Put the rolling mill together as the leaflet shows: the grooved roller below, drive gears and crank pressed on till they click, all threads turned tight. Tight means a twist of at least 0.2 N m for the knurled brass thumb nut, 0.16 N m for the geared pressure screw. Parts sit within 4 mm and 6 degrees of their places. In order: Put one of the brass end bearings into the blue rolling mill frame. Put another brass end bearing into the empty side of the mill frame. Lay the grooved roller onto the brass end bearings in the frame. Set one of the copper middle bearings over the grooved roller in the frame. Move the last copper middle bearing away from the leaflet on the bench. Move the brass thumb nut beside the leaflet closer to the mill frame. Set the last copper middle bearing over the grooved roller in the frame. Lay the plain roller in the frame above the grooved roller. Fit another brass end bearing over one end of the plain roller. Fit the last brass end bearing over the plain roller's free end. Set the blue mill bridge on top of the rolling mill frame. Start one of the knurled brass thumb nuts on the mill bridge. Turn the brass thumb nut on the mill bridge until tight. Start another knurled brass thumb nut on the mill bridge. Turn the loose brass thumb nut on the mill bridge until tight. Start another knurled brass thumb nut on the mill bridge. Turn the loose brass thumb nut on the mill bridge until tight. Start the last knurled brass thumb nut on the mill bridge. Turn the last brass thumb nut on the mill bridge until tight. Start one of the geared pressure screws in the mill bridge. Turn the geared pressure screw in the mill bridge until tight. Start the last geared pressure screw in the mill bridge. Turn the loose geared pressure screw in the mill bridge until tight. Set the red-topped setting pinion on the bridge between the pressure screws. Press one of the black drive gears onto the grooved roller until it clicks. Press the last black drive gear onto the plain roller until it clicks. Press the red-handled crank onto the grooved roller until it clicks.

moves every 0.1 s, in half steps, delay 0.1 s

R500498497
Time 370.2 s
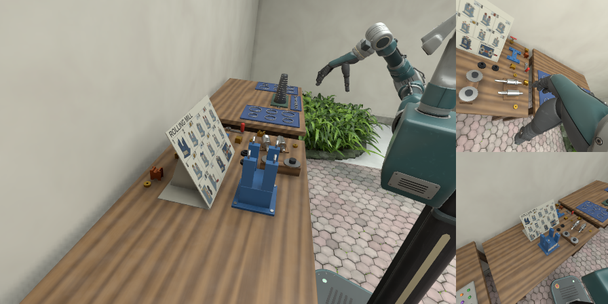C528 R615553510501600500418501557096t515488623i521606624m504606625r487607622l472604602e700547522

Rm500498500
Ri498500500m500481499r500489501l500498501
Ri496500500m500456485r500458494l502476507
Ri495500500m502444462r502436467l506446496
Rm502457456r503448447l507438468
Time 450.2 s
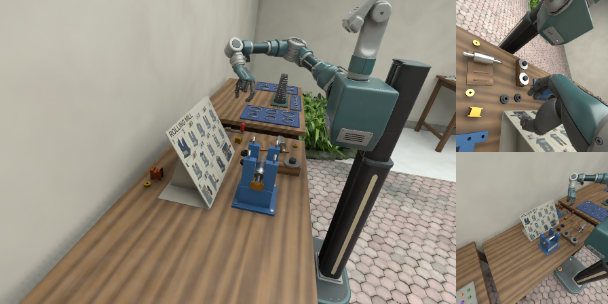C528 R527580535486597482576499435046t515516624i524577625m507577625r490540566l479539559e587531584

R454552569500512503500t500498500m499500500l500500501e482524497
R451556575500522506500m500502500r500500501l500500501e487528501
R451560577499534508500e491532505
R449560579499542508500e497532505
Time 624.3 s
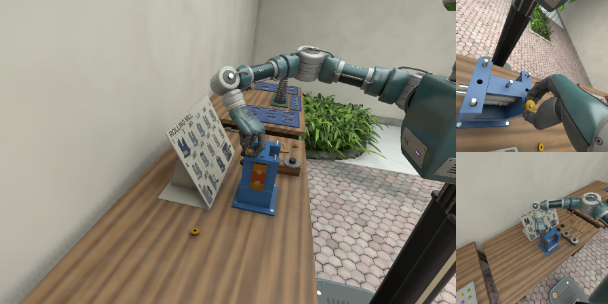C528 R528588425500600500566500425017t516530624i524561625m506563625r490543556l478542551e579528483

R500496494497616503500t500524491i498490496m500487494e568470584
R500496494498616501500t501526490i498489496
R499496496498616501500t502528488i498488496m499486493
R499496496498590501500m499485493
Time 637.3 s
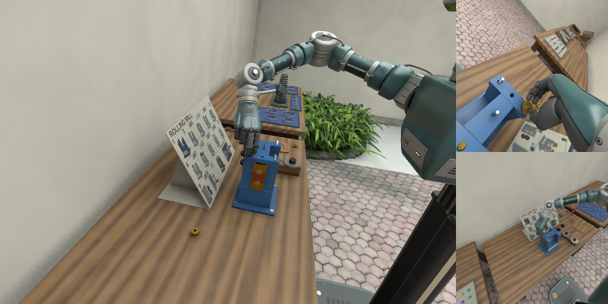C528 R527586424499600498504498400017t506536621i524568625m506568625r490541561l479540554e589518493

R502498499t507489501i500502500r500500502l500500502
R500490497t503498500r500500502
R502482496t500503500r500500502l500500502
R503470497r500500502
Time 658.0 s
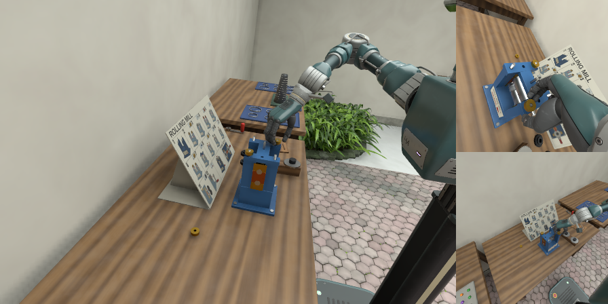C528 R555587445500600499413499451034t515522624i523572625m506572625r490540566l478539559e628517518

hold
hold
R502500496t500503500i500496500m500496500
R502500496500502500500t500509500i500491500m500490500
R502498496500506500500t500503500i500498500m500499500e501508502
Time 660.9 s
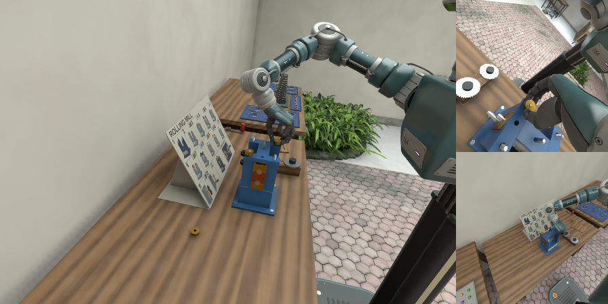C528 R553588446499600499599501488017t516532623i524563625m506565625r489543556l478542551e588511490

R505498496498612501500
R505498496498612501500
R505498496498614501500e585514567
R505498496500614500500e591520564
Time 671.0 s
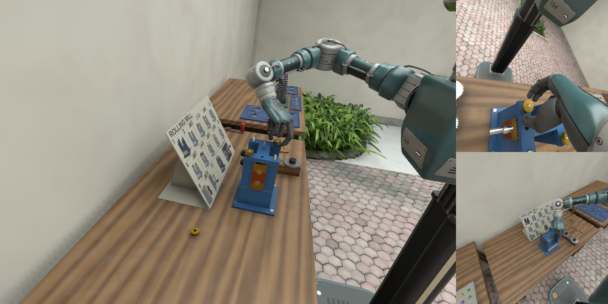C528 R553587446498600498579500438034t514522624i524571625m506572625r490541563l478540556e599523504

R499498496503384500500
R500498497504384502500r500500502l500500502e453474440
R502498496504382502500r500499501e464452441
R502496496504382502500e477432440
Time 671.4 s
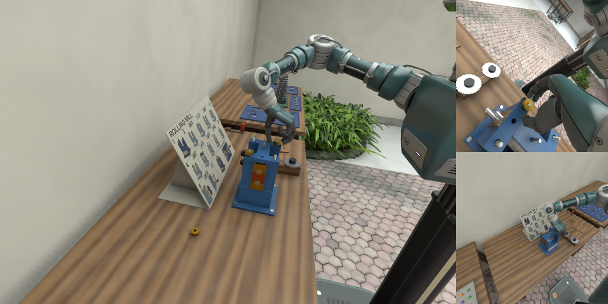C528 R553587445499600498599502515034t515522624i524571625m506572625r490541565l478540559e587520492

R502498496503384500500l501499501e489440454
R502498499503384500500
R503500497501384502500
R503500497501384502500e515478508
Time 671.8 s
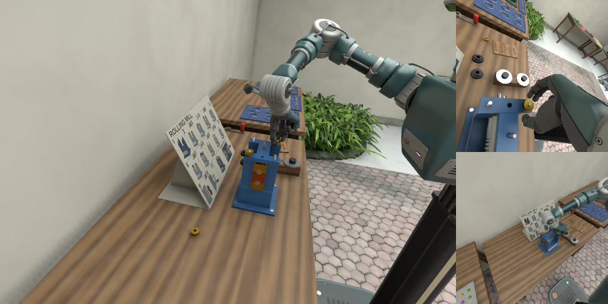C528 R553587445499600499555502583034t515522624i524571625m506572625r490540566l479539560e584509483

R503500497503386500500
R503500497503386500500
R505502496502384499500
R504500499502384499500
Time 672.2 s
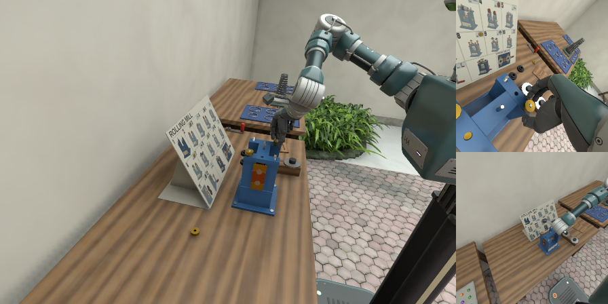C528 R554587445499600499477501597034t515522624i524571625m506572625r490540566l479539560e589505487

R503500500503384500500
R503500500501398502500
R503500497501438502500
hold
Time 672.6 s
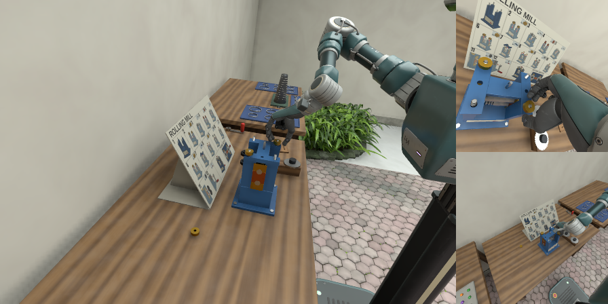C528 R555587445499600499415499553034t515522624i524571625m506572625r490540566l479539560e604507503

R499500496500498500500
hold
hold
hold
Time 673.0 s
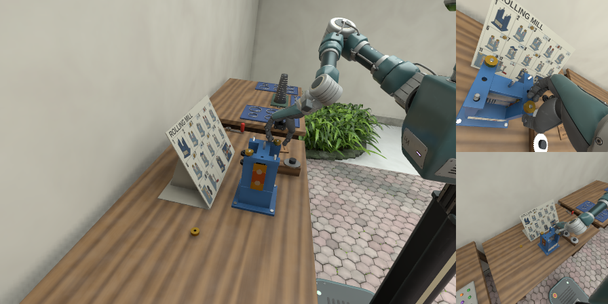C528 R554587445499600499415500552034t515522624i524571625m506572625r490540566l479539560e604507503

hold
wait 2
R502500499t500503500i500497500m500496500
R503500500500502500500t500509500i500492500m500490500
R503500500500504500500t500511500i500489500m500489500
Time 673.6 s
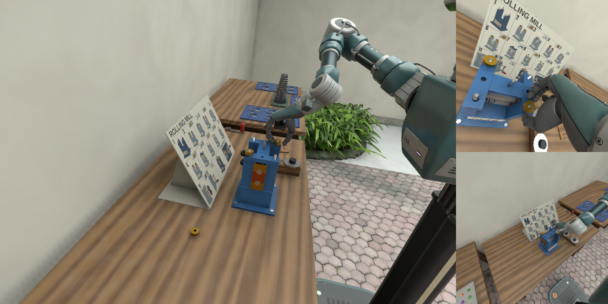C528 R554587445499600499415500553028t515525624i524568625m506568625r490540566l479539560e605507503

R503500497500510500500t501509498i500497499m500496498l500500499
R502500496500526500500t503522493i499491497m499491495r500500498l500500498
R502500496500544500500t505535484i497485494m499484491r500500497l501500497
R499498496500568500500t505536483i497482494m499482492
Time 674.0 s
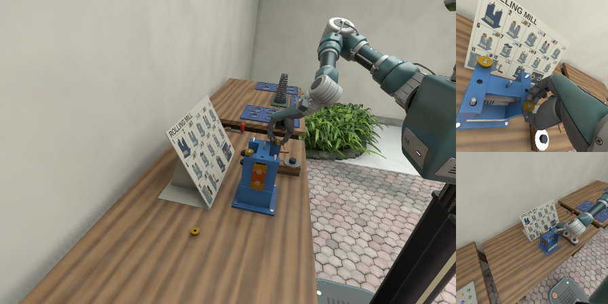C528 R555588445499600499425500567018t515531623i524564625m506564624r490540564l479539558e600507500

R499498496500586500500t505536482i497481493m499481491r500500497l501501497
R499496496500596500500i498480493r500500497e444502445
R499496496500600500500l500500498
R500496497500602500500m500482492r500500497l500500498e462504456
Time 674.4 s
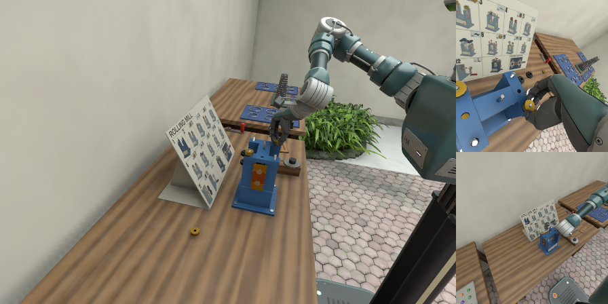C528 R554588445499600499471501596016t514532623i524564625m505563624r491540561l479540555e592507491

R499496498498600501500e473490457
R499496498498600501500t506535483r500501497l500501498
R499496498498600501500e486508483
R499496498499600498500t506533484i496482493m500483492l500501498
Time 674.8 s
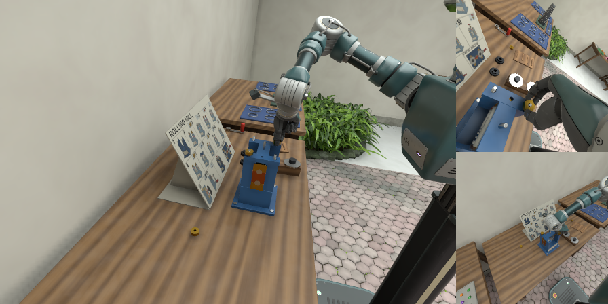C528 R554588445498600499541502591016t514532623i525564625m505563625r491540558l479540553e585507483

R499496498499600498500t505532485r499501499
R502496499498600501500t505531486i496483494m500484493l500501499
R502496499498600501500t505530486m501485493r499501499l500501499e511510522
R502498499498598501500r500501499
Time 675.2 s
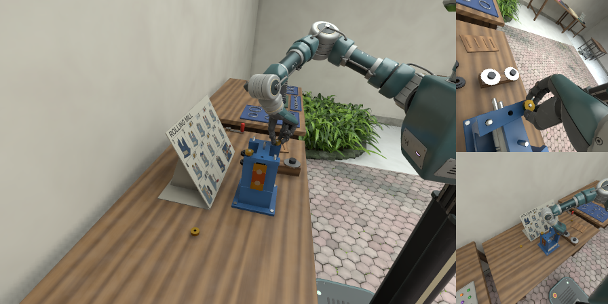C528 R553588445499600499590502543017t514532623i523564625m505563625r490541557l478541552e584511484

R502498499500594500500e521522540
R502498499500574500500
R502498499498550501500t505531487r500502499
R502498496498538501500
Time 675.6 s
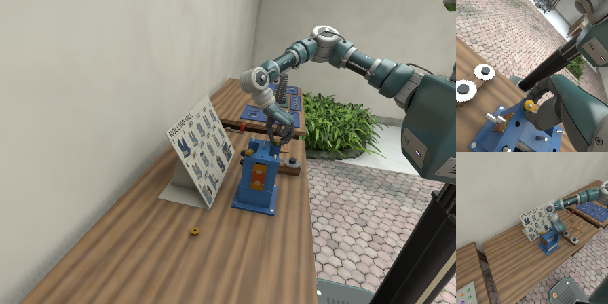C528 R553588446499600499599501486017t512531623i523564625m507564625r490542556l478542551e588514491

R502498496498534501500
R502498496500534500500t508531487i498486495
R500498494500534500500
R500498494500534500500t510530487i498488495
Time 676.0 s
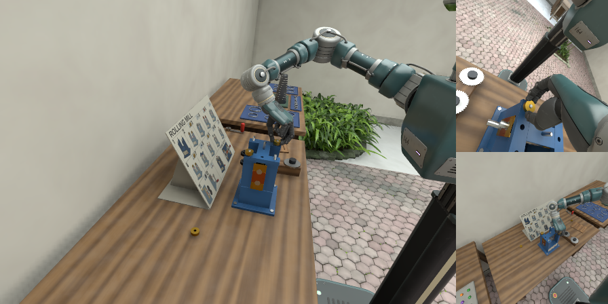C528 R553588446499600499592500462017t511531623i524562625m508565625r490543555l478542551e591514495

R500498494498534501500
R500498494500536503500
R500498494500536503500t510530487
R500498494498536501500t511532486i497487495m497482492
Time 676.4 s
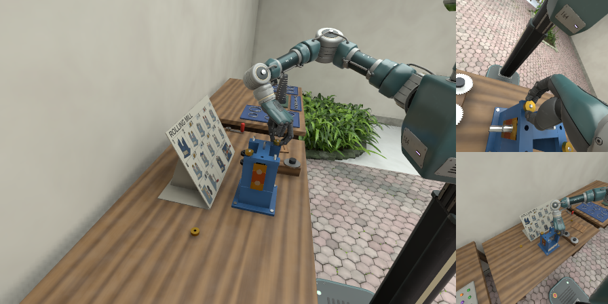C528 R554588446499600499580500441016t512531623i524561624m508565625r490543555l478542551e595515499

R499498493500534500500e522496516
R499498493500536500500
R499498493501536502500t512533485m500481492
R500498494500536503500
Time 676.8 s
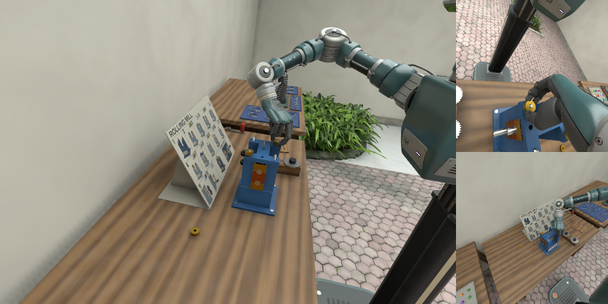C528 R554588446500600499564499423015t511532623i524561624m505564625r490543555l478542551e599515502

R500498494500532503500
R500498494498522501500t514531486m499483492
hold
Rt515530487i497488495
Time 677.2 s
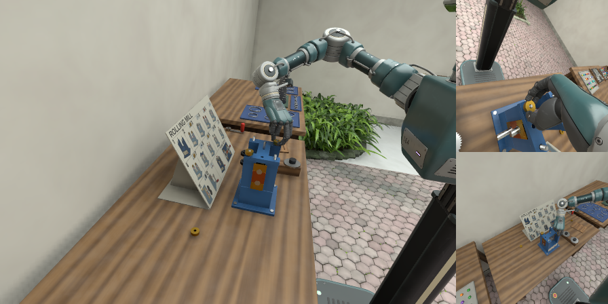C528 R554587446499600498549499413016t510532623i524561624m506565625r490543555l478542551e604515505

Rt516529488i497489496m499484493
R498498494501504502500
R500498494501518502500
R500498494501532502500
R500498494498528501500t516528488
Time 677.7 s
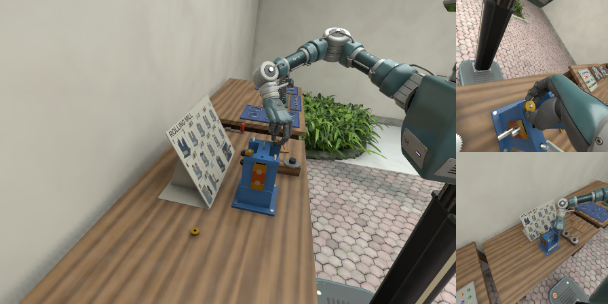C528 R554587446499600499545499411016t511532623i525561624m505564625r490543555l478542551e605514506

hold
hold
R499500493501518502500e516508512
R499500493501534502500t517529487m500485493
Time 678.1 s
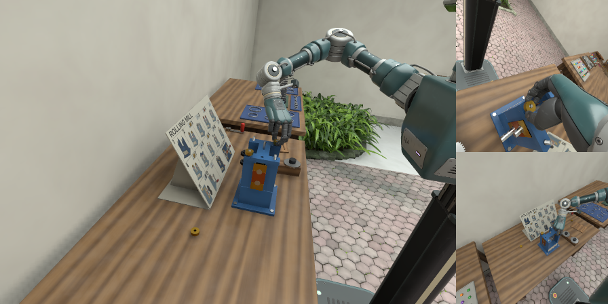C528 R554587446500600498535498406016t511532623i525561624m505564625r490543555l478542551e607514508

R499500496501528502500
R498500494501514502500
Rt511529488i496487496m500480492
Rt493519491i498490496m500483493
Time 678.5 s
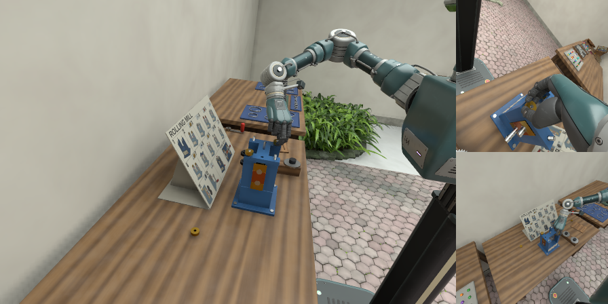C528 R555587445500600499519499402000t528549617i523557623m506562624r490543555l478542551e611515510

Rt494509496
Rt493500500i500495498m499495497r500499502l500499501
Rt491482506i500505500m500506500r500498506l501498506
Rt489470509i501512502m500513502r500497509l501498505
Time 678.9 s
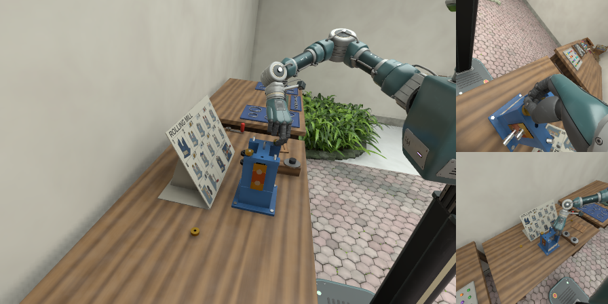C528 R554587444500600498519499402000t528553616i523558624m507558623r490543556l478541551e611515510

R497500505t488467509i501512502m500513502l500499504
Rt486463508r500499505l500500502
Rt484460506l500500502
Rt482458505m500501500
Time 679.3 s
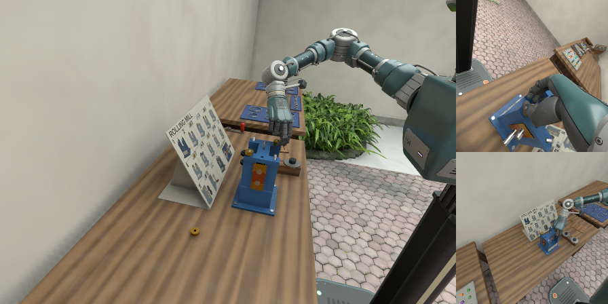C528 R555586445500600498518498402012t527544618i524570626m507571625r490540565l478539556e611515510

Rt480457504l500500502
Rt479465501
Rt499504500
Rt506518501
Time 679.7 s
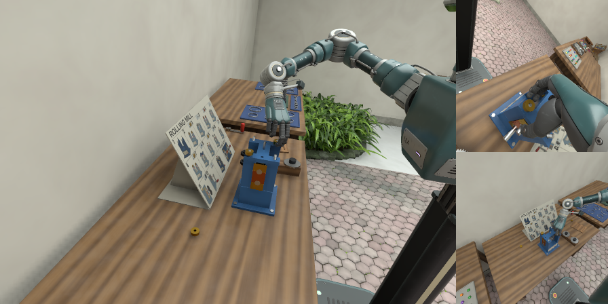C528 R553588447499600499518499402056t506500623i524571626m507572625r490540566l478539559e611515510

Rt509520501
hold
hold
Rt501502500
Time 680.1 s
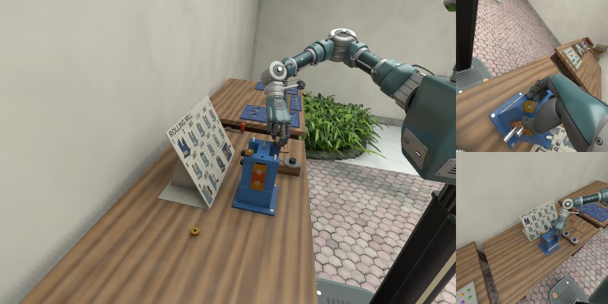C528 R554587446499600499519499402036t514521624i524571626m507572625r490540566l478539559e611515510

hold
R503496497
hold
R502496499
hold
